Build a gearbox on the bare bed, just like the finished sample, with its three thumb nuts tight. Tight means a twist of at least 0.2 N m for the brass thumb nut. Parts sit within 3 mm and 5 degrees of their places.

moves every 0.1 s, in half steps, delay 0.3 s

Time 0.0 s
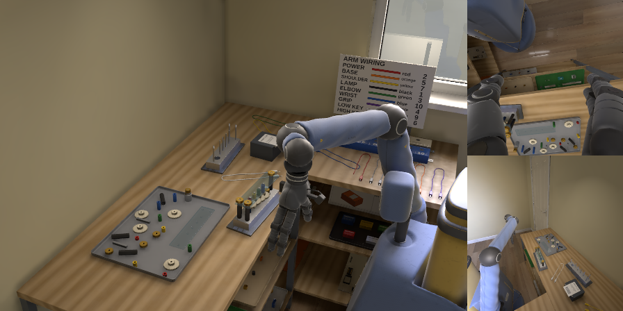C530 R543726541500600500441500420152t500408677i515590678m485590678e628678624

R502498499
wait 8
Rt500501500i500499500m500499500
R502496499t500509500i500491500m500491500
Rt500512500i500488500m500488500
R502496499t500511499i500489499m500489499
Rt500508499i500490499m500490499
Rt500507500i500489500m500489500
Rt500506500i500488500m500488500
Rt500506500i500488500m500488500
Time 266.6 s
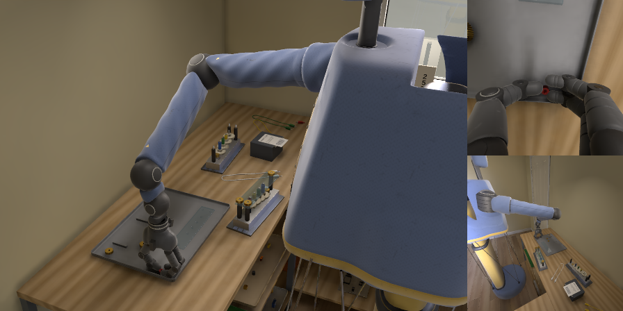C530 R444777553500600500592500461004t500485658i515509659m485514660e477642643

R501494498
R501484498e499488502
R499468498e497476505
R499454498e498470509
R501438502e499462511
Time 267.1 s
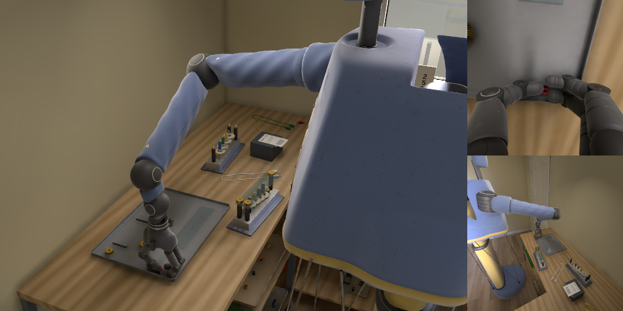C530 R444777553500600500592500461004t500485658i515509659m485514660e476641643

R504426507e504452520
R509422531
R518430561
R525446593499502498500
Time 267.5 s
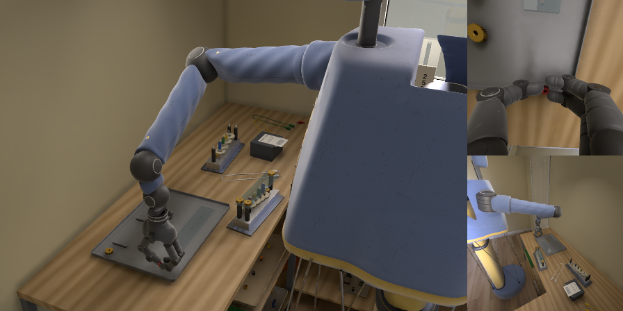C530 R444766553500600500592500461004t500485658i515509659m485514660e476633646

R532464616499504498500e582464593
R536478629501506498500e593468596
R534484630502506499500e601472593
R534488628500506500500e607478587
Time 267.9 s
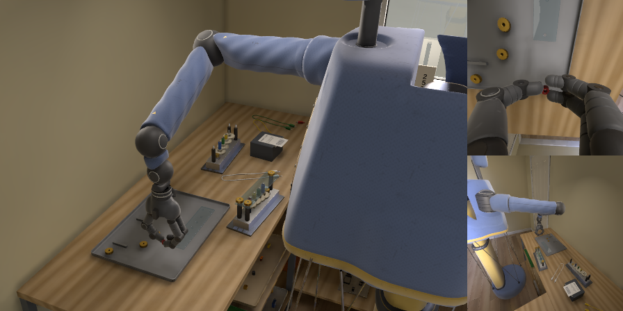C530 R448753568500600499592500460004t500485658i515509659m485514660e489623662

R536492629502508499500
R537490631502508499500
R537490631501508498500
R537492631500508500500e613484556
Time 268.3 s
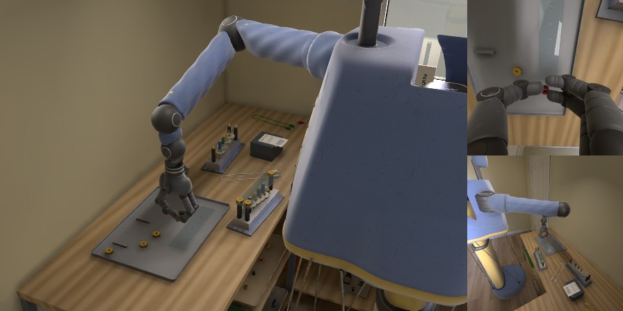C530 R455751596500600499590500456004t500485658i515509659m485514660e511618680

R534492630500508500500e611482551
R534490630502508499500e607484543
R536490629502510499500e607492537
R535490632502510499500e603492532
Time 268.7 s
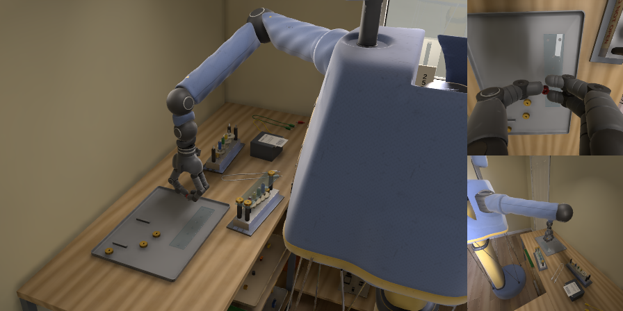C530 R463749624500600499587499451004t500485658i515509659m485514660e535614693

R537492631502508499500e600490527
R536490629502508499500e587490520
R534486630502510501500e582490515
R536492629502510499500e576498511
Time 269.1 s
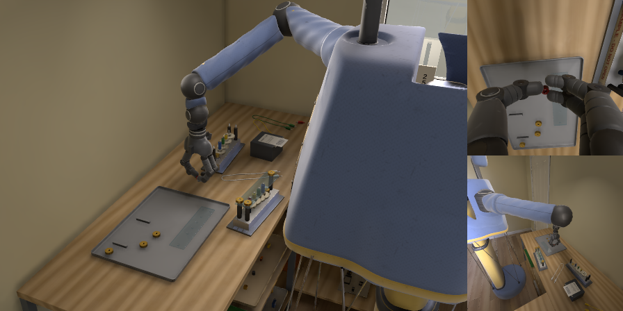C530 R471748652501600499584499445004t500485658i515509659m485514660e557612700

R535488632502508499500e565500510
R536490629502508499500e556496506
R536490629502508499500
R536490629502508499500
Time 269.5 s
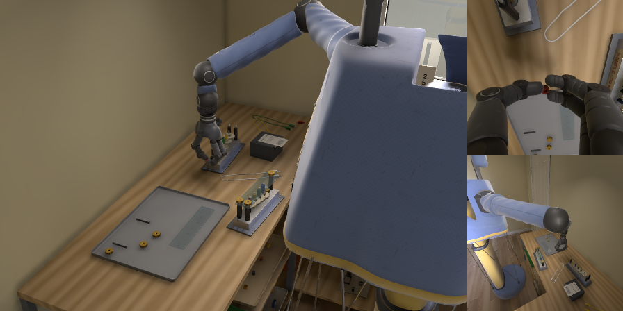C530 R478746680501600499580499440004t500485658i515509659m485514660e573611703

R536490629502508501500
R534488630502508501500e524500503
R537488631502506499500e509498502
R534490628502506499500e497500503
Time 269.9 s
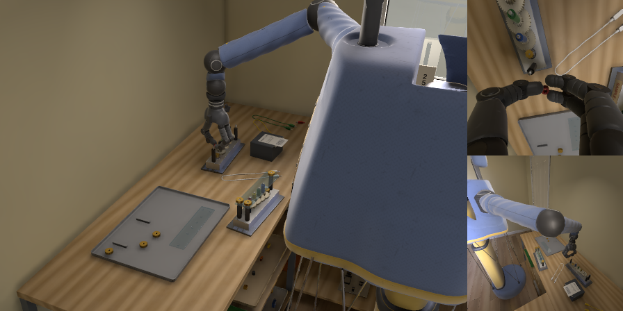C530 R486745708501600499576499436004t500485658i515509659m485514660e583610703

R534496621e489504497
R528504602
R522514575504502501500
R513522542
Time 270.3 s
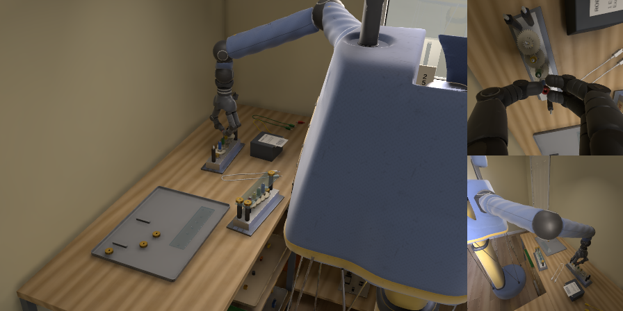C530 R493744736500600499573499432004t500485658i515509659m485514660e585610703

R505526515
R500520500502500499500
R501508496
Rt500501500m500496498
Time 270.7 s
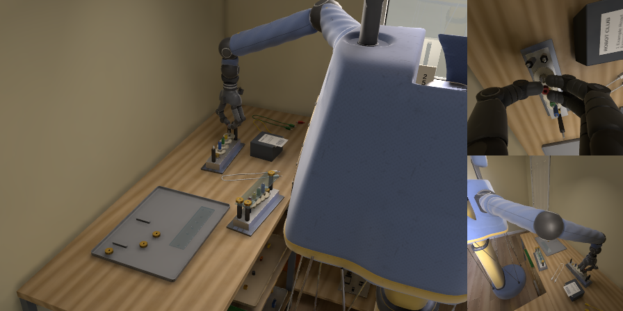C530 R497747750500600499572499431004t500485658i515509659m485514660e583611703

hold
R501496498
hold
hold
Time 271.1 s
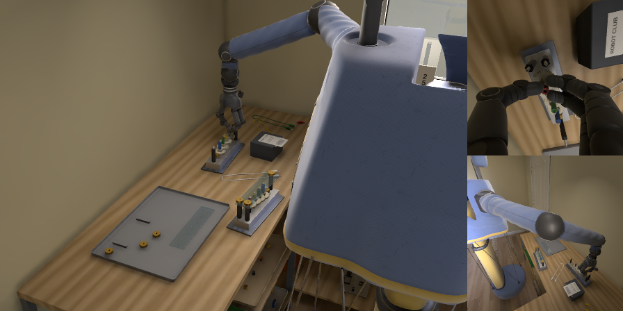C530 R497750751501600500572499431004t500485658i515509659m485514660e582613703

R501498498494500502500
R502498499490500501500
R502502499492500500500
R499506496
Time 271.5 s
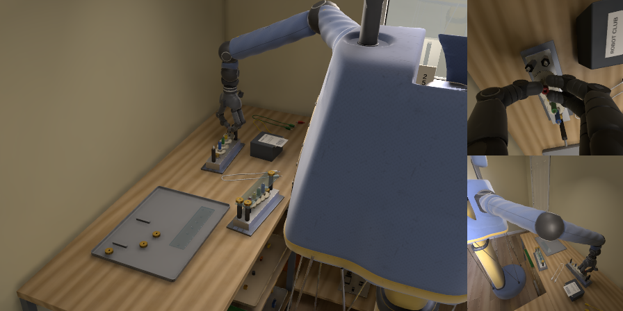C530 R497750751500600498573499431004t500485659i515509659m485514660e581613703

R501512496498500501500
R501514496
R501514498
R501510498
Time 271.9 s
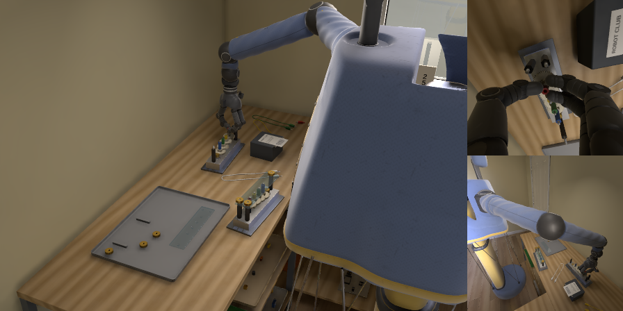C530 R497752751500600494573496431004t500485659i515509659m485514660e579614703

R501506498
hold
hold
Rm500497499
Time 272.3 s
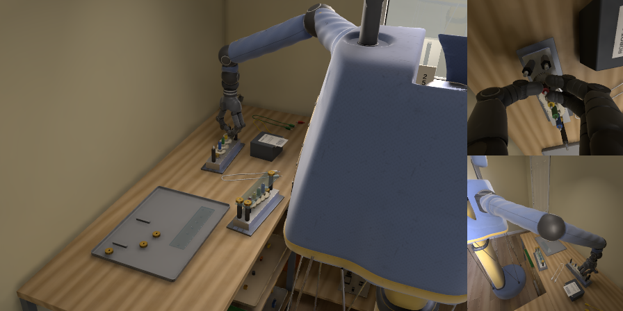C530 R497756751500600494573496431004t500485659i515509659m485514660e578616703

Rm500499500
Rt500499500i500501500m500501500
Rt500498500i500503500m500502500
Rt500496500i500504500m500504500
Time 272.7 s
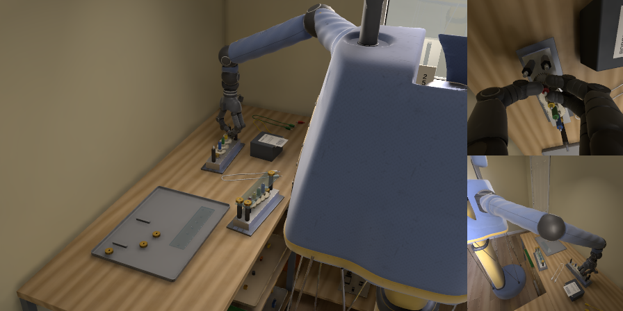C530 R497756751500600494573496431004t500485658i515509659m485514660e578616703

Rt500495500i500505500m500505500
Rt500494501i500507501m500505500
Rt500497500i500506501m500502500
Ri500505501
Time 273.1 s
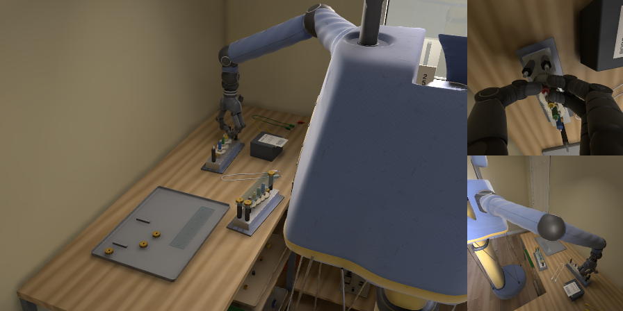C530 R497756751500600494572496431011t500482658i515513659m485518660e578616703

R501496498
hold
hold
hold
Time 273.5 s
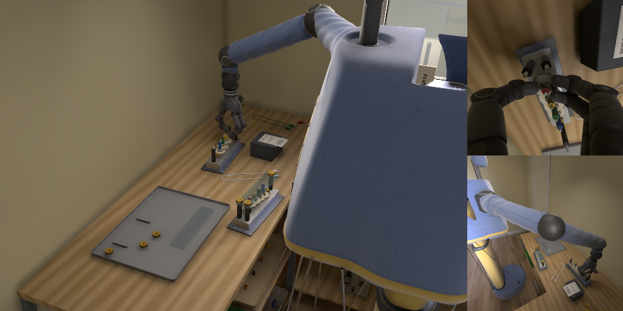C530 R497756751500600494572496431018t500479658i515519660m485520660e578616703

hold
R501494498
R501482498
R501468498
R501462496
R501466496
R501480496
R501490498
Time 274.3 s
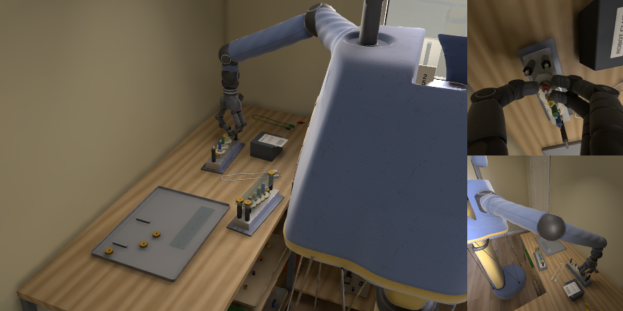C530 R497752751500600494572496431018t500479658i515519660m485520660e580614703

R499494498
hold
hold
hold
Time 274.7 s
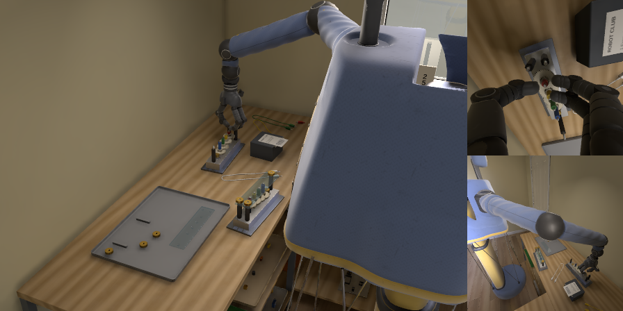C530 R497749751500600494572496431018t500479658i515519660m485520660e581613703

R501480496t500492500i500508500m500508500e489492499
R499466490t500484502i500517502m500516502
R494462466t500482509i500524515m500523515
R488470439t500477518i500521516m500520516
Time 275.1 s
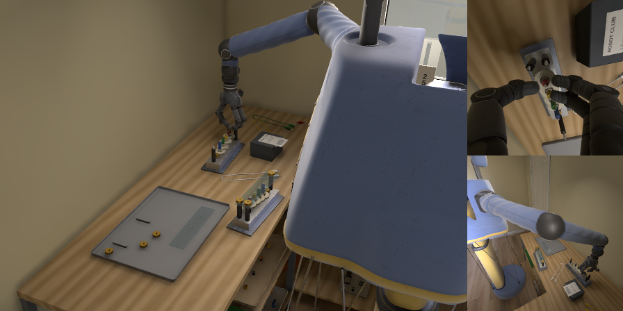C530 R497749751500600494572496431018t500479658i515519660m485520660e581613703

R480482406502496499500t500484515
R471492379502492499500i500508505m500508505
R468500363500492500500
R467502360500490500500t500499500e485500500
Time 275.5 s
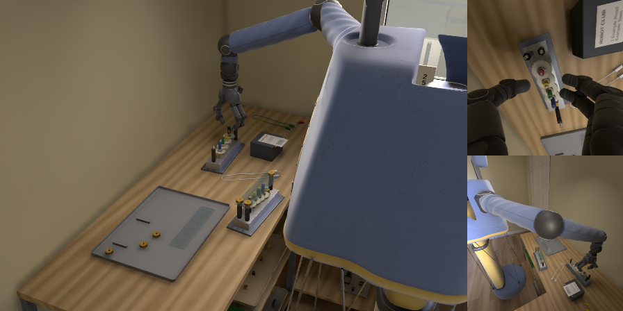C530 R495743744500600494572496431061t500459668i515543673m485542673e584610703

R469504359500488500500e475496499
R466502358500488500500t500499500e465498502
R466504358500488500500e458506498
R466506358500488500500e449510496
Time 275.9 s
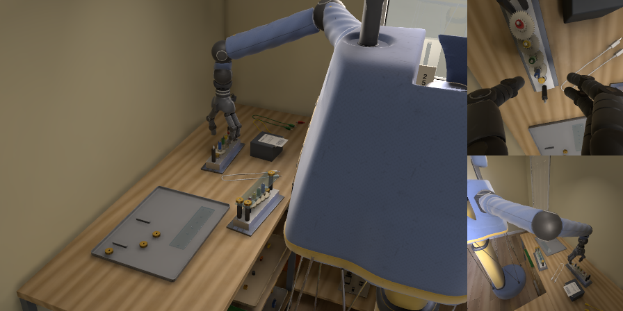C530 R488743714500600497577498437079t500449677i515551678m485550678e584609703

R466504358500488500500e440506495
R467502360500488500500e431502493
R466504358500488500500e422508490
R466504358500488500500e419514487
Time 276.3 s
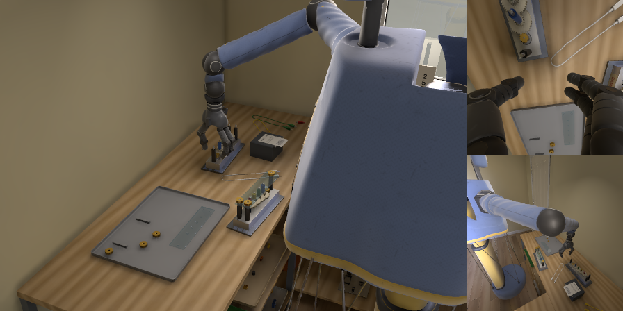C530 R481744689500600498582499443080t500448677i515551678m485550678e577610703

R466504358500488500500e414512484
R469504359500488500500e403512477
R469508359500488500500e395510471
R467512360500490500500
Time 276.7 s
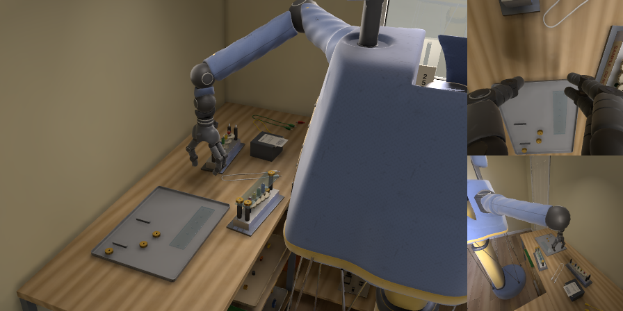C530 R474745659500600499587499450080t500448677i515551678m485550678e561611701

R467522366500492500500
R472534377500494500500
R481554408e422540461
R489564441
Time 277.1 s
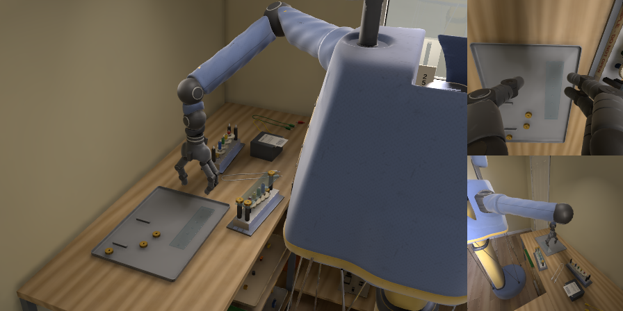C530 R466748630500600500590500457080t500448677i515551678m485550678e537613694

R496558474
R502544491
R500524500
R502510499
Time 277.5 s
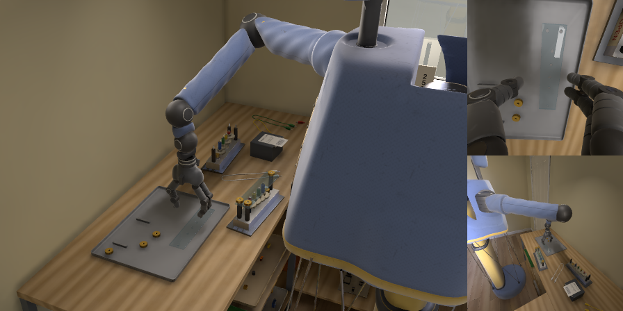C530 R461760610501600501591499460080t500448677i515551678m485550678e518623684

hold
hold
hold
hold
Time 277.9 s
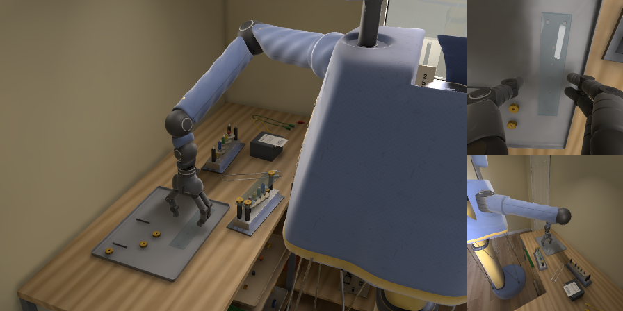C530 R461765610501600500591499460080t500448677i515551678m485550678e518626684

R501510498502500506500
R503520497503500510500
R503520497504500507500
R503514497
R501512498501500502500
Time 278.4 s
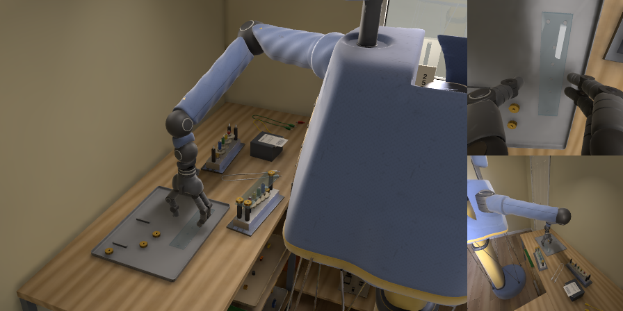C530 R461767610498600501591502460080t500448677i515551678m485550678e519628684

R501510498
R498504501
R494500502
R492498502
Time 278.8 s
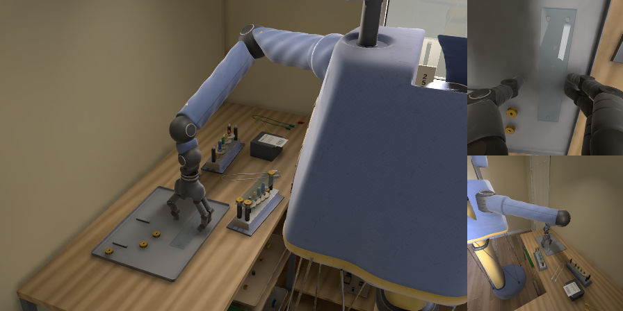C530 R462771610496600502591505460080t500448677i515551678m485550678e519630684

R490498501
R485498505
R483496505
R490492503
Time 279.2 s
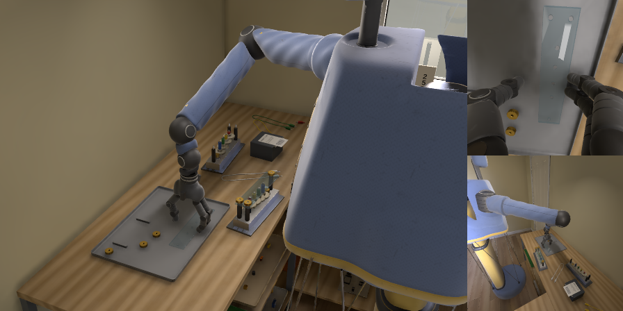C530 R460771611496600502591505460080t500448677i515551678m485551678e519630684

R499484498e501486504
R503474497
R501470498
R501480498
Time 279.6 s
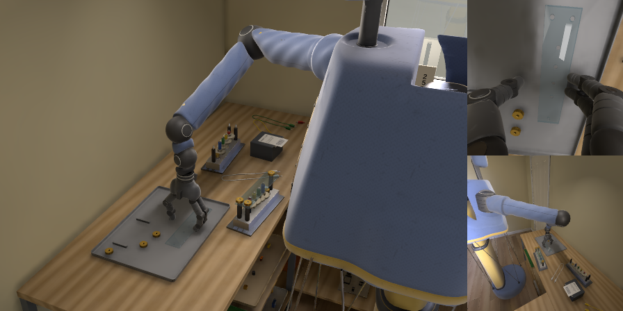C530 R458771612496600502591505460080t500448677i515551678m485550678e518629684

hold
hold
hold
hold
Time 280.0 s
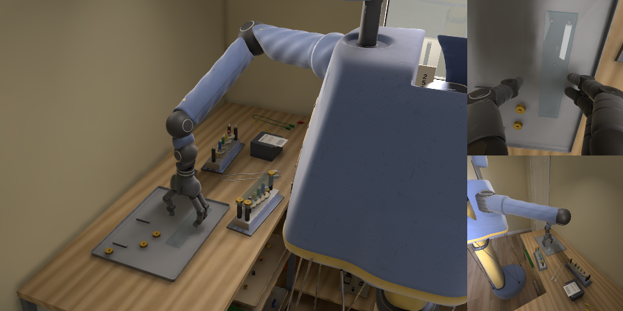C530 R458766612495600502591505460080t500448677i515551678m485550678e519626684

R505486494t500508493i500491494m500492493
R510478493499500498500t500512488i500488489m500488488
R518482490498500494500t500506498i500495501m500495500
R524496489497500490500t500502498i500498496m500498496
